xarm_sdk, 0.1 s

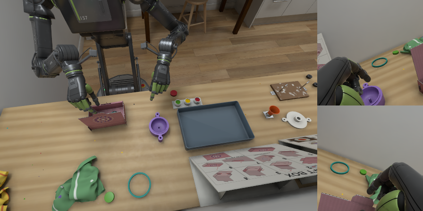R 547 -1 191, 29 31 -91, 96 -10 27, 18, tips 15 23 124, 15 68 126, 6 44 74, -10 40 66, -21 39 60. L 476 231 142, 34 -39 -85, -92 5 -39, 40, tips 15 -9 124, 14 -85 125, 6 -44 74, -10 -40 66, -21 -39 60. Base. Camera 903 205 749, -51 7 -86, 14 99 0
right.set_servo_cartesian([547.1, -1.0, 190.5, 163.4, -18.9, 89.6])
right.set_gripper_position(161)
right.move_thumb(15.0, 22.8, 124.5)
right.move_index(14.9, 68.4, 125.8)
right.move_middle(6.2, 43.6, 74.2)
right.move_ring(-9.8, 40.1, 65.9)
right.move_little(-21.1, 38.8, 59.7)
left.set_servo_cartesian([475.9, 230.8, 142.3, -155.4, -20.1, -101.9])
left.set_gripper_position(356)
left.move_thumb(15.1, -8.9, 124.4)
left.move_index(14.5, -84.8, 125.3)
left.move_middle(6.1, -43.5, 74.2)
left.move_ring(-9.6, -40.2, 65.6)
left.move_little(-21.0, -38.8, 59.7)
base.move(0.0, 0.0, 0.0)

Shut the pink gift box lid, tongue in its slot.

right.set_servo_cartesian([560.5, -0.9, 186.1, 161.7, -19.8, 89.7])
right.set_gripper_position(87)
right.move_thumb(15.0, 27.8, 124.0)
right.move_index(15.3, 64.6, 124.7)
right.move_middle(6.1, 43.9, 73.7)
right.move_ring(-9.9, 40.1, 65.5)
right.move_little(-20.9, 38.8, 59.7)
left.set_gripper_position(355)
left.move_thumb(15.1, -9.0, 124.4)
left.move_index(14.5, -85.5, 125.3)
left.move_middle(6.1, -43.5, 74.3)
left.move_ring(-9.7, -40.2, 65.2)
left.move_little(-20.8, -38.8, 59.7)
